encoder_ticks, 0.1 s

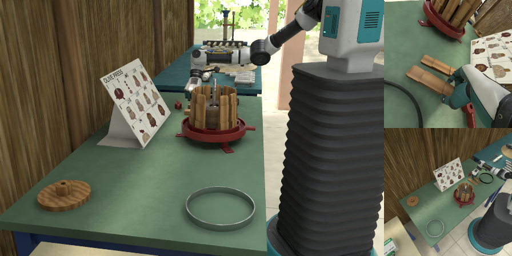R joints 29 40 55 71 -85 -85, 455 -471 23, 0 0 -100, 48 88 0, 16, tips 15 25 124, 16 68 125, 6 43 65, -10 41 58, -21 41 53. Torso joints 368. Base. Camera 908 1167 560, -24 -90 -36, -97 25 0
2376,2500,2674,2857,1081,1080,16,15,25,124,16,68,125,6,43,65,-10,41,58,-21,41,53,368,0,0,2048

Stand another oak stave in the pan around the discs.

2353,2522,2734,2880,1074,1132,0,17,51,115,19,42,116,6,43,63,-10,41,57,-21,41,51,368,0,0,2048
